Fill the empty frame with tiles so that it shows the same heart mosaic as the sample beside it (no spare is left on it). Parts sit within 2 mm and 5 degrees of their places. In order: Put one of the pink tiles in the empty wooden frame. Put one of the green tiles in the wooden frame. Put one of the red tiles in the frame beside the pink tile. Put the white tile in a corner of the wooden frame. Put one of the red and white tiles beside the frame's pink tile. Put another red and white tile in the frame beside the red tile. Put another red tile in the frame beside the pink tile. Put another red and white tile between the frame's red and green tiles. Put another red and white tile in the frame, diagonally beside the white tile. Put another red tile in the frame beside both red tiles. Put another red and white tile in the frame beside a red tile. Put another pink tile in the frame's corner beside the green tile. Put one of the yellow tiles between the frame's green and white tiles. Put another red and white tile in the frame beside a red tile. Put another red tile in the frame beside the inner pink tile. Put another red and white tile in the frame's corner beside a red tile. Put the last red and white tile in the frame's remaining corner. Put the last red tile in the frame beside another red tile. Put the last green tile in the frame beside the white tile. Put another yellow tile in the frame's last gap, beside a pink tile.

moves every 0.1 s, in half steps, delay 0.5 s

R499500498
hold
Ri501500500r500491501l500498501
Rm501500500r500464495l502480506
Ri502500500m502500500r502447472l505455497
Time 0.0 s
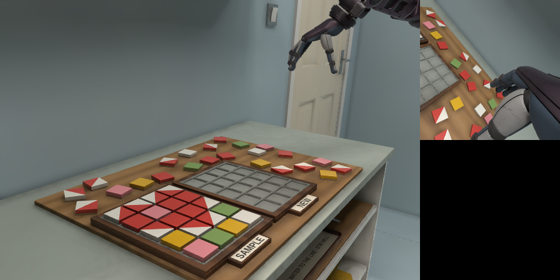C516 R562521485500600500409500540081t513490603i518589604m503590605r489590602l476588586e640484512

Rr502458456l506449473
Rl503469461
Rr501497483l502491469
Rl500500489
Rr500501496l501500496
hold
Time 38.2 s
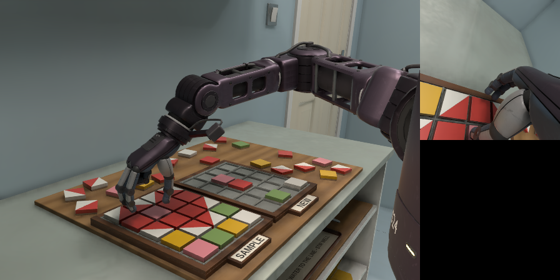C516 R473573408500600500409500458050t512508605i520570606m505571605r492534556l482533550e551518452

R458500550501540502500
R459500552501540502500
R459500552500540500500
R459500552502540499500e467490484
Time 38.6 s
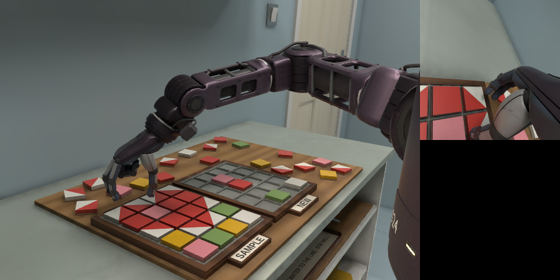C516 R465575419500600500401500487050t512508605i520570606m505571605r492534556l482533550e547518451

R459498552503542501500
R459496552503542501500
R459500552501542502500
R458506550501540502500
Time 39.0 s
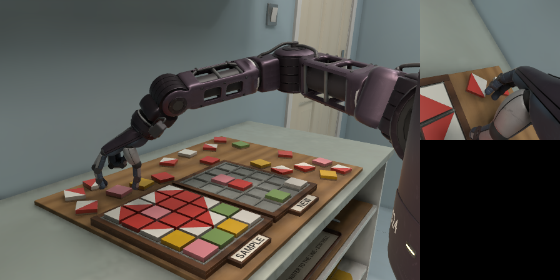C516 R456575430500600500401500516050t512508605i520570606m505571605r492534556l482533550e542519449

R460512550500540500500
R463514546500540500500
R471512534503534501500
R482508523503524501500
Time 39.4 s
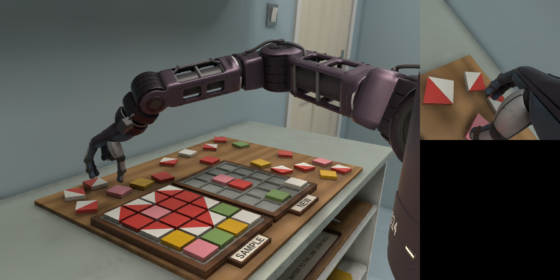C516 R447575442500600500411500545050t512508605i520570606m505571605r492534556l482533550e534518444

R491504510501512502500
hold
hold
R501498497502500499500
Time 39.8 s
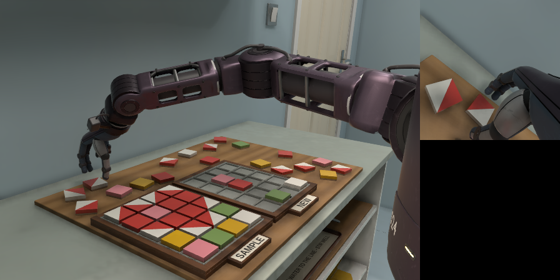C516 R439578452500600500426500567050t512508605i520570606m505571605r492534556l482533550e524520438

hold
hold
R505502502500502500500
R509510505500504500500
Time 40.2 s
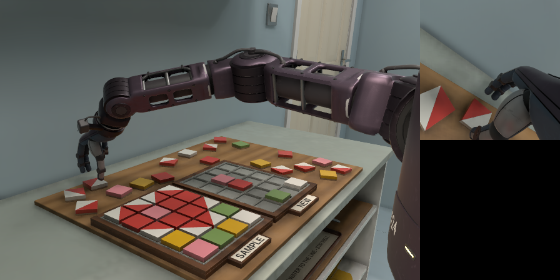C516 R438579453500600500430500571050t512508605i520570606m505571605r492534556l482533550e522521436

R508518503
R504522498t500504500i500495500m500495500
R501522497
R501518497t500504500i500495500m500495500
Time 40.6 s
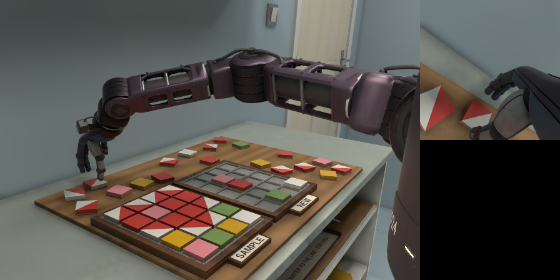C516 R438579453500600500430500572050t512508605i520570606m505571605r492534556l482533550e522521436

Rt500504500i500495500m500495500
Rt500504500i500494500m500495500
R501498497t500504500i500494500m500495500
Rt500502500i499498500m500499500
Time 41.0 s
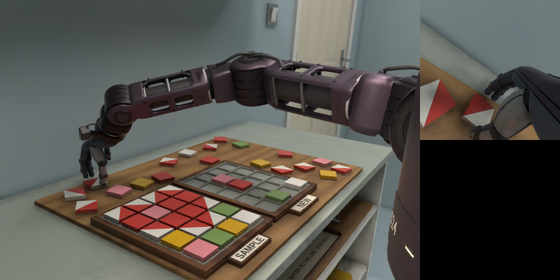C516 R439584454500600500431500573044t512511605i520567606m505567605r492534556l482533550e522524436

Rt501508499i499498499m500498499r500500499l500500499
R501488497t501513498i499496499m500496499r500500497l501500498
R501470497t501513498i500494499e503482501
R508456499500492500500t501513498i500492499m500493499l501500498e515474511
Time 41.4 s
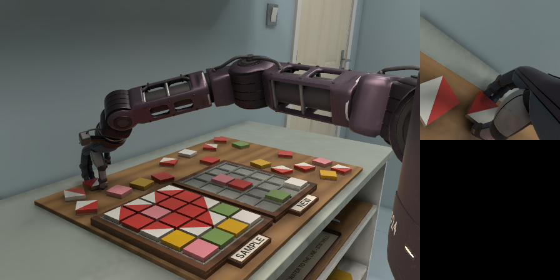C516 R439585454500600500431500573037t512512605i520562606m505562605r492534556l482533550e522524436

R518452501500476500500m500493498r500500498l500500498e532472523
R530462505500464500500t501513498r500500498e550484535
R544476507500460500500r500500498l500500498e561492541
R553488508500458500500
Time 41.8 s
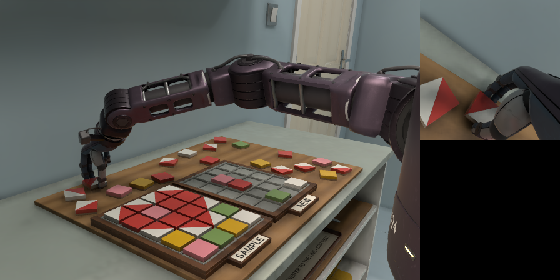C516 R439582454500600500431500573036t512514605i520563606m505563605r492534553l482533548e522523436

R556492509500458500500r500500498l500501498
R556496509500460500500
R556498509498460501500
R558500508497460499500r500501498l500501499
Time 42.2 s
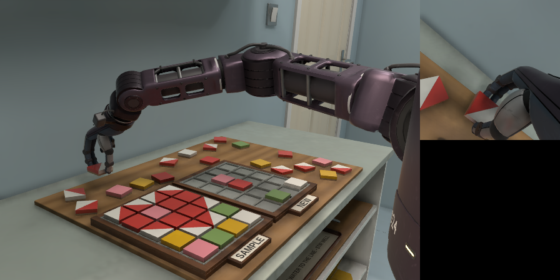C516 R444575455500600500417500556035t512514605i521562606m506562605r492533551l482533546e531519443

R558498508499460498500
R558498508500460500500
R556498509500458500500
R556500509500458500500
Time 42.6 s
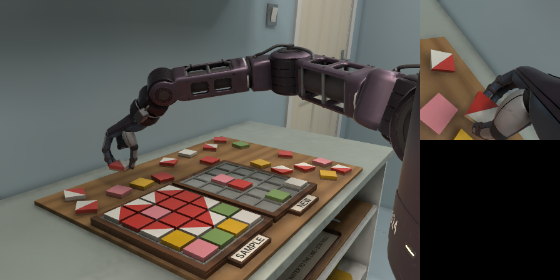C516 R456574457500600500404500529035t512514605i521562606m506562605r492533549l482534544e545520450

R556498509500458500500r500501499
R556500509502460499500
R556498509502460499500
R556498509500458500500
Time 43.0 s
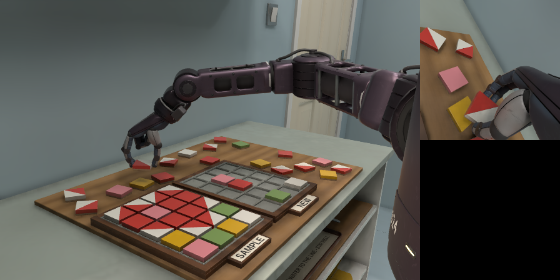C516 R468574460500600500400500501035t512514605i521562606m506562605r492534548l482535543e557523453

R556500509499458498500
R556500509499458498500
R556502509500458500500
R553504508500460500500
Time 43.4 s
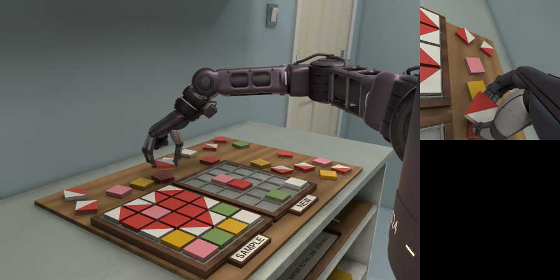C516 R479574462500600500404500472035t512514605i521562606m506562605r492535547l482535543e565525455

R553506508502460499500
R544506507502460499500
R533504506500462500500
R518500501499470498500
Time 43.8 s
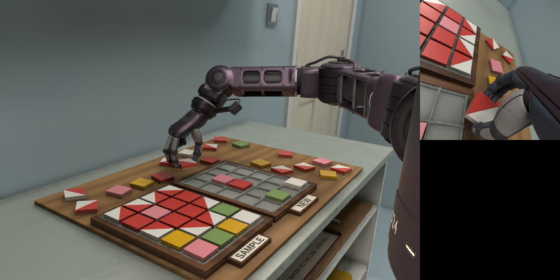C516 R491575464500600500417500444035t512514605i521562606m506562605r492535547l482535543e570526455

R508500499
hold
hold
hold
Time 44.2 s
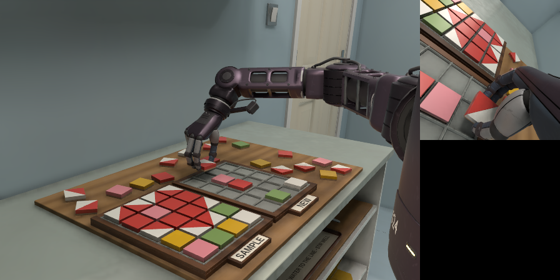C516 R500576466499600500436500424035t512514605i521562606m506562605r492535547l482535543e571526455

R499514498
R497528497501502502500t501510499i499494499m499495499r500501500
R497526497t500503500i500498500m500498500
R499516498t500499500i500501500m500501500r500499500
Rt500497500i500503500m500503500r500499500
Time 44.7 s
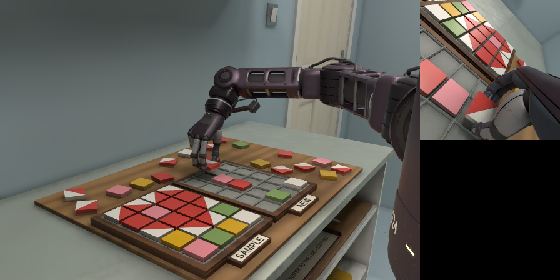C516 R501576466500600500441500419035t512514605i521562606m506562605r492535547l482535543e570526455

R501500497t500496500i500505500m500505500
Rt500494500i500509500m500508500r500500503l500500501
Rt500497500i500506500m500506500r500499503l501498503
Rr500499506l500498504
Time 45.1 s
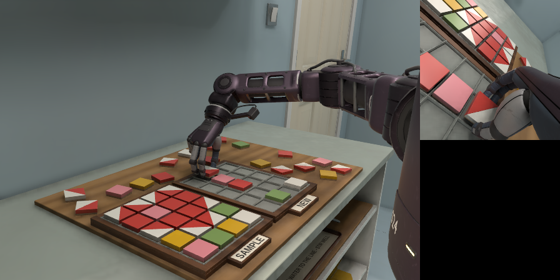C516 R501581466500600500440500420037t512513605i521562606m506562606r492536547l482535543e570527455

R499492498l500499502
R499478498l500500501
R496468495500506500500r500500502l500500501
R488470492500516500500
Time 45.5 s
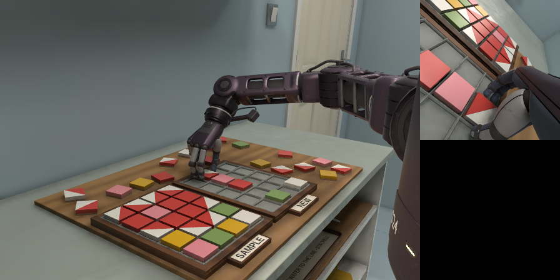C516 R501581466499600500440500420049t512508605i521570606m506569606r492535549l482535544e570527455

R476480489500526500500l500500501
R464490483500534500500i499500500r500500501l501500503
R456496479500538500500
R452498479500540500500l500500501
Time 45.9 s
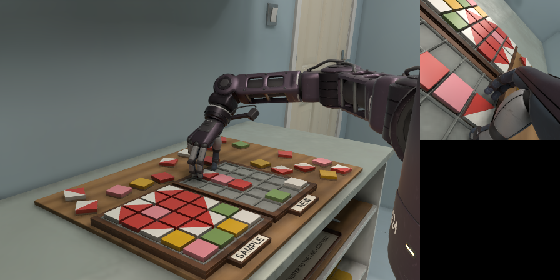C516 R501578466499600500440500420051t512507605i521571606m506571606r492534554l482533547e570527455

R452498479500540500500
R451498477500540500500
R451498477501542502500
R454500478501542502500
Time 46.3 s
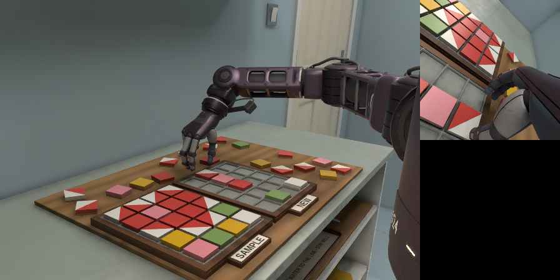C516 R495575464500600500425500434051t512507605i520571606m506571606r492533555l482533549e571526455

R454500478500540500500
R452498479500540500500
R452498479500542500500
R454498478501542502500
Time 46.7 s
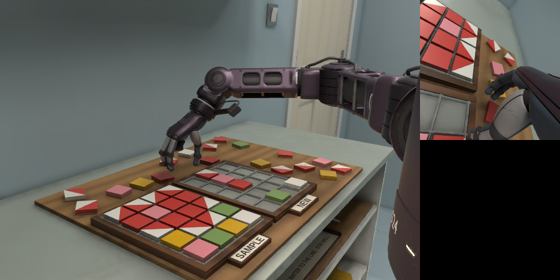C516 R485575460500600500409500458051t512507605i520571606m506571606r492533555l482533550e568526455

R452498479501542502500
R452498479498540501500
R452498479498542501500
R454500478500542500500
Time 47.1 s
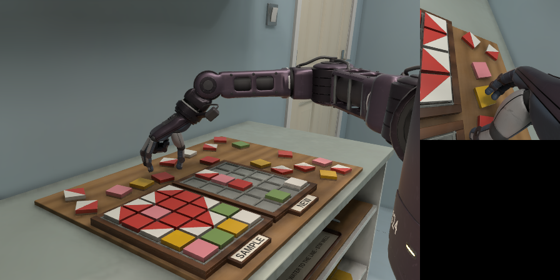C516 R475575456500600500401500486051t512507605i520571606m506571606r492533555l482533550e562525454

R454498478501542502500
R452498479501542502500
R452498479500542500500
R451498477500540500500
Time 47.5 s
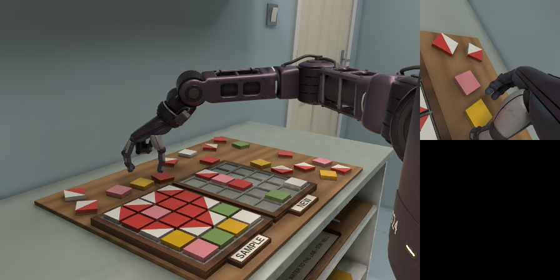C516 R465575452500600500401500516051t512507605i520571606m506571606r492533555l482533550e553525453

R454498478500540500500
R454500478500542500500
R454502478501542502500
R454508478503540501500
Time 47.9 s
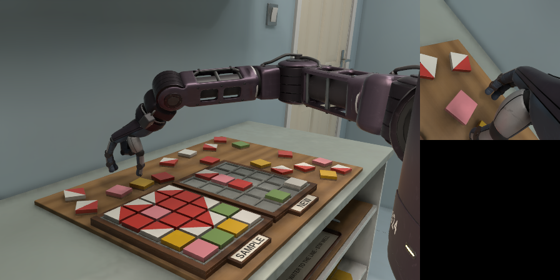C516 R455575448500600500410500545051t512507605i520571606m506571606r492533555l482533550e541525448

R455512480502540499500
R456514479500540500500
R464510483501536502500
R475508487501530502500
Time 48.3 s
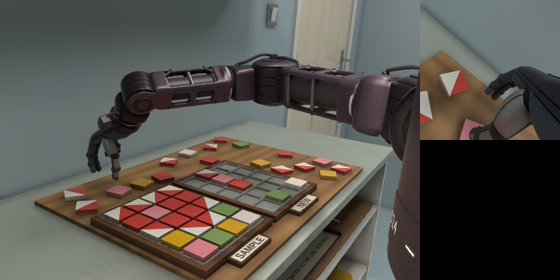C516 R444575444500600499428500569051t512507605i520571606m506571606r492533555l482533550e527525440

R485502491500518500500
R493500494500508500500
hold
hold
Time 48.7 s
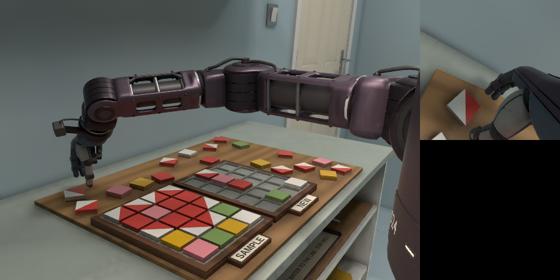C516 R435578440500600500450500587051t512507605i520571606m506571606r492533555l482533550e513527428

hold
hold
hold
R502498499
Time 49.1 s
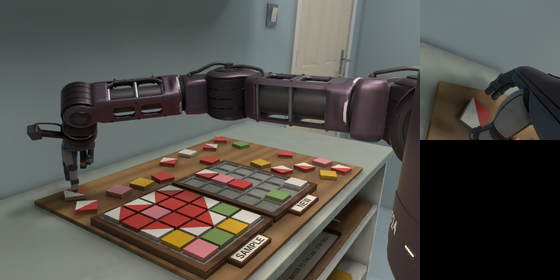C516 R432579439500600500461500592051t512507605i520571606m506571606r492533555l482533550e509528423

Re498462496
Re497462497
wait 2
R506514499502500499500
R508528499t500503500i500497500m500495500e498502501
R506530499
R504520498t500503500i500497500m500494500
Rt500503500i500495500m500494500
R501502497t500503500m500494500
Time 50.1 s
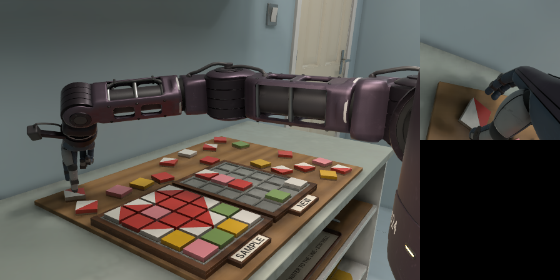C516 R432579439500600500461500592051t512507605i520571606m506571606r492533555l482533550e510529423

Rt500504500i500494500m500494500
R501498497t500499500i500493500m500499500
Ri500493499m500500499
R502482499t500503499i500498499m500497499e498482501
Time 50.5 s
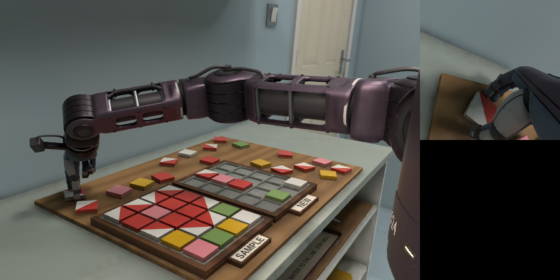C516 R433585439500600500461500592044t512510605i520568606m505565606r492533555l482533550e510529423

R501456497t501510499i500498499m500495499r500500499
R501432497t501516498i500496499m500493498r500500497l501500498e502442499
R503426497i499494499e501436497
R503440497m499492498r500500497l501500498e503450497
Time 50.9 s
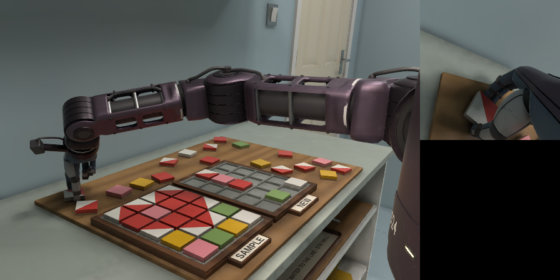C516 R433585439500600500461500592038t512510605i520561606m506562606r492533555l482533550e510529423

R501470497l500500498e500476496
Rr500500498l500500498
Rm500493498r500500498l500500498
hold
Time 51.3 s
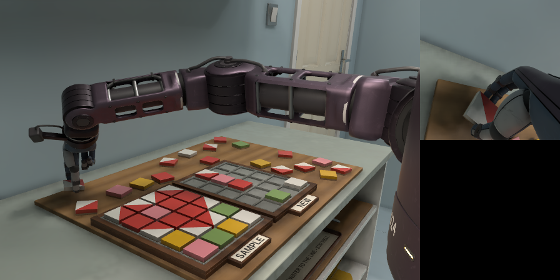C516 R433575439500600501461500592036t513512605i520561605m506560605r492534554l482533549e510519423

Rr500500498l500501498 B500500499
B501504492
B502511480
Rr499501499l500501499 B504519465
